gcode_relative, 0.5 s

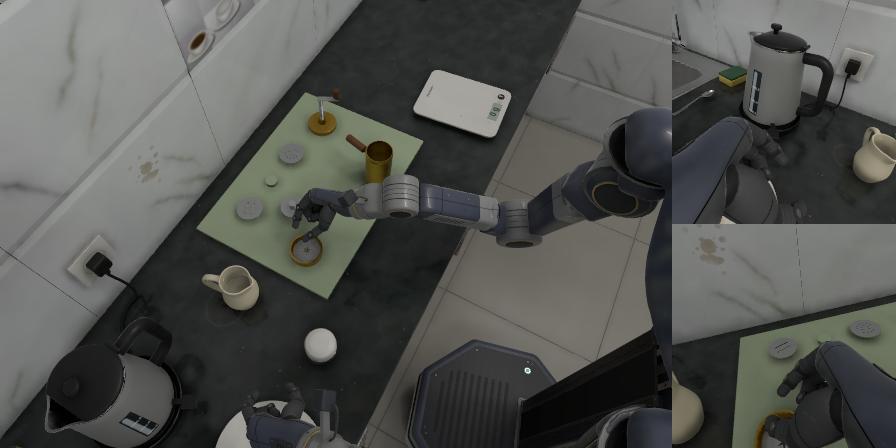R 605 -127 986, 46 54 -70, 75 -66 0, 12, tips 15 28 125, 16 65 126, 6 44 74, -10 40 66, -22 39 59. L 544 209 1050, 33 -63 -71, -89 -46 0, 26, tips 15 -19 124, 15 -75 125, 6 -44 74, -10 -40 66, -22 -39 60. Base. Camera 379 317 1881, 16 -46 -87, -96 -27 -3

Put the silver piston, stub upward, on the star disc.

T1 G91 G1 X6.5 Y-16.2 Z5.3 A0.0 B0.0 C-1.5 S21.4
T2 G91 G1 X0.0 Y0.0 Z0.0 A0.0 B0.0 C0.0 S26.2
